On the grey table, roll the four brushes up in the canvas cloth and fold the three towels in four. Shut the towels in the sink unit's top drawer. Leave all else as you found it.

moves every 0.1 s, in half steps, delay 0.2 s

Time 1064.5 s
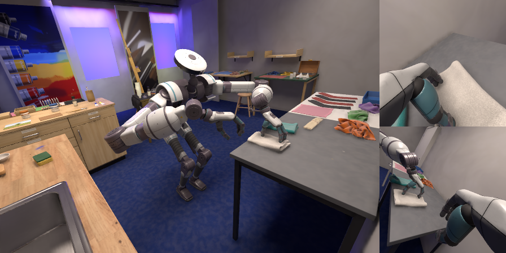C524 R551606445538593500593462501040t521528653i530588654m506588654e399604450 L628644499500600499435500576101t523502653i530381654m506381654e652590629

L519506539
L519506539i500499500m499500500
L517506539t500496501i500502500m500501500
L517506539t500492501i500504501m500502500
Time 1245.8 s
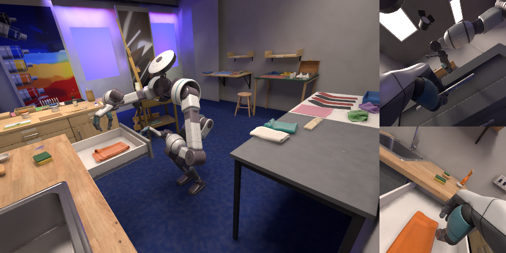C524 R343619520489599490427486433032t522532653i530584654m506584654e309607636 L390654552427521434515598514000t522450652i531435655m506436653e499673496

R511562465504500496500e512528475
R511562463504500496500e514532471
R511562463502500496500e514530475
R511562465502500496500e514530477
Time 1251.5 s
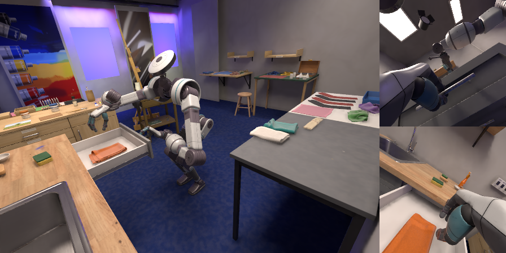C524 R334611521484598485428478434032t521532653i530584654m506584655e307602643 L390654552428521434515598514000t522449652i531436655m506437652e499672496

hold
hold
hold
R504522478504500496500t500498500i500502500m500502500
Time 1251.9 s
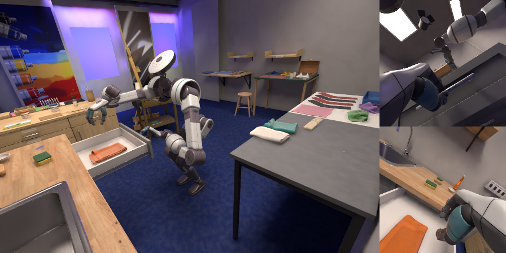C524 R331606526482597484428476435032t521532653i530584654m506584655e306600647 L390654552428521434515598514000t522449652i531436655m506437652e499672496

R507546456507500492500t500494500i500505500m500506500
R510560443509500491500t500491500i500508500m500509500
R508558444509500491500
R510556447509500491500i500504500e512520451
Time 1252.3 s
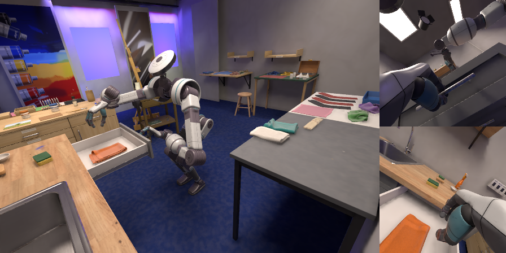C524 R332612520486598487427481434039t521528653i530588654m506588655e308603640 L390654552428521434515598514000t522449652i531436655m506437652e499673496

R510556449509500491500e511518453
R510554447509500491500e514522451 Lt503471487i497527486
R508558446509500491500e516524451
R508556446507500490500e518522451
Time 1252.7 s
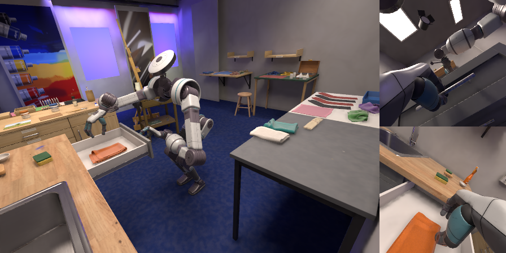C524 R334624509493600494426491433050t521523653i530593654m506593655e310608629 L390654552428521434515598514000t522449652i531436655m506437652e499673496

R508554448507500490500e517520455
R505550460507500492500e515520465
R500546472504500494500e512518479
R498544478504500494500 Li498528486m501503499
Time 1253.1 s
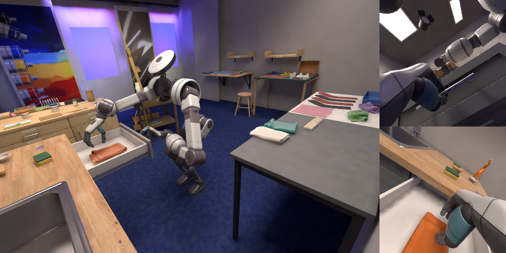C524 R335634500500600500426500433050t521523653i530593654m506593655e313611622 L390654552428521434515598514000t522449652i530436655m506437652e499672496

R496542478504500494500
R496544478504500494500
R497542480504500494500
R497530488
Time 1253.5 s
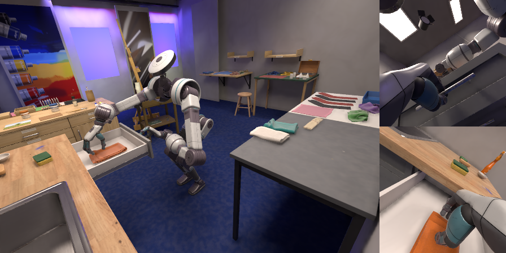C524 R335645494505600505426507433050t521523653i530593654m506593655e316616616 L390654552428521434515598514000t522449652i530436655m506438653e499672496

R500520496
R500514500500500500500
R502516500
R502516500
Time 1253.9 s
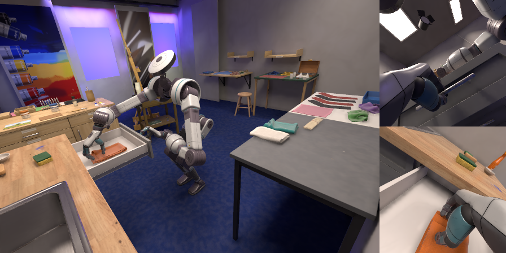C524 R334651492507600506426509433050t521523653i530593654m506593655e317618615 L390654552428521434515598514000t521449652i530436655m507438653e499672496

R502514500e498498504
R500506500e498496502
Rt501500500
R502502500
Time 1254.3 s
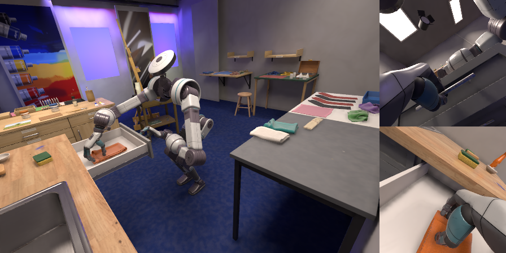C524 R334654492507600507426510433050t521523653i530593654m506593655e317619616 L390654552428521434515598514000t521449652i530436655m507438653e499672496

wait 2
R500502500
Ri499500501
hold
R502502498
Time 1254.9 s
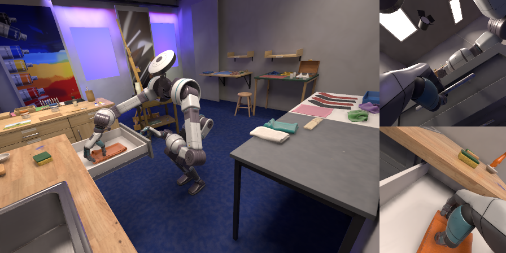C524 R334654492507600506426510433050t521523653i530593654m506593655e317619616 L390654552428521434515598514000t521449652i530436655m507438653e499672496

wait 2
Rt502509500
Rt501513501i501501500
Rt501513501
Rt502515500 Lt504470487m500502499
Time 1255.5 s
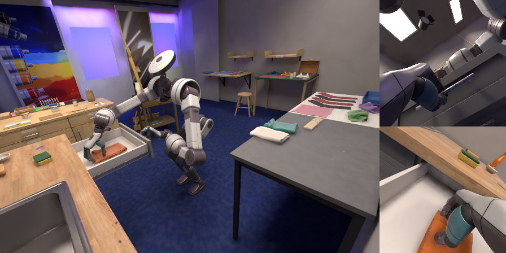C524 R334655492507600506426510433046t522527653i529593655m506593655e317619616 L390654552428521434515598514000t521449652i530436655m507438653e499672496

hold
R500502500
hold
hold
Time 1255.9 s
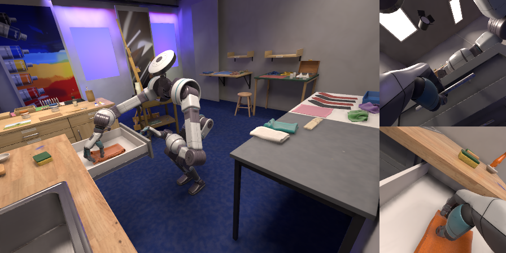C524 R334655492507600506426510433032t524541654i530594655m506594655e317619616 L390654552428521434515598514000t522449652i530436655m506438653e499672496

hold
R500494500
R500484500
R502478500
R502476498
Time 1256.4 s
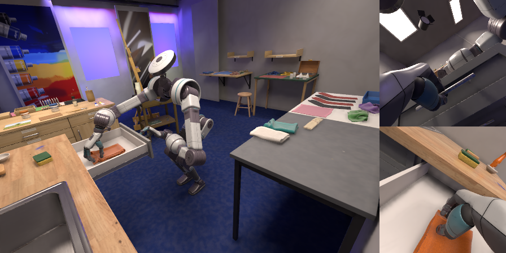C524 R334654492507600506426510433031t524542654i530594655m506594655e317619616 L390654552428521434515598514000t522449652i530436655m506438653e499672496

R502476498
R500478500
R502486500
hold
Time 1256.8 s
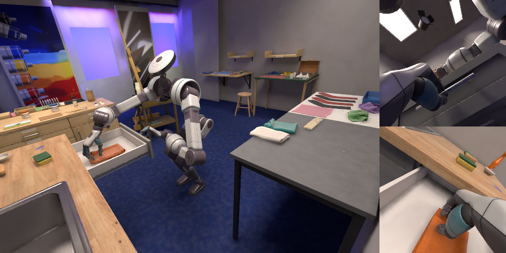C524 R334649492507600506426510433029t524544654i530594655m506594655e317617615 L390654552428521434515598514000t522449652i530436655m506438653e499672496

hold
R500500500
R500496502t497488500i500491500m500491500 Lt503477491i499522490m500501499
R501474516496500504500t497484500i500494500m500495500 Lt501492497i500508497
R502450532493500508500t498483500i500500499m500501500e484478529 L502496498t500501500i499500500m500499500
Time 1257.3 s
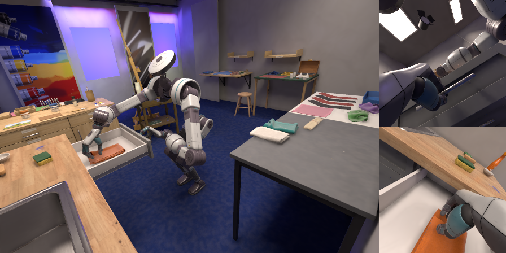C524 R334648492507600506426510433029t524544654i530594655m506594655e317616615 L390654552428521434515598514000t522449652i530436655m506438653e499672496

R501436542491500509500t499486500i500507500m500507500e479472537 Li499500500
R499436542491500509500t500489500i500510500m500509500e481472537 Li500499500
R499442542493500510500 Lt500499499m500498500
R499438540493500510500 L500500500t500501499i500497499m500497500
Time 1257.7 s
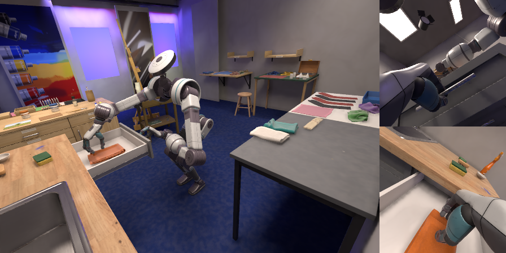C524 R334639497503600502426503433046t521525654i530591655m506592655e314613620 L390653552428521434515598514000t522452653i529434655m506437653e499672496

R501440542493500510500 Lt499506500i500492500m500492501
R501438544491500509500 Lt499512500i500488500m500488501
R496442554491498509500e484474551 Lt500514500i500488500m500486501
R493444564489498511500e483472565 Lt500513501i500488500m500487501
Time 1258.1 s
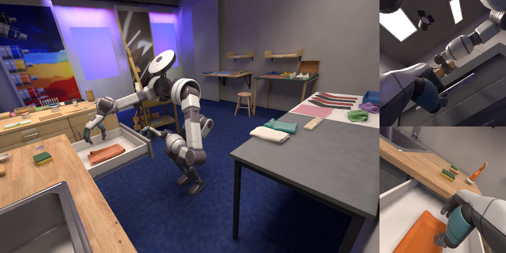C524 R334625506495600495426493433059t521518654i530598655m506598655e310607629 L390653552427521434515598514006t521456652i530429655m506431653e499672496

R491444572489496511500 Lt500511501i500489500m500488501
R491446572489496511500 Lt500511500i500489500m500489500
R491446572489496513500 Lt500511500i500489500m500489500
R491450566489496511500 Lt500507500
